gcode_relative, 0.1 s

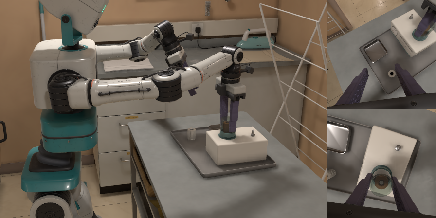R 602 -120 132, 0 0 -100, 25 -97 0, 52. L 518 94 202, 44 -14 -89, -30 -95 0, 70. Base. Camera 166 -1543 758, 13 92 -36, 99 -14 0

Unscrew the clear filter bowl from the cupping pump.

T1 G91 G1 X0.0 Y0.0 Z0.0 A0.0 B0.0 C0.0 S61.7
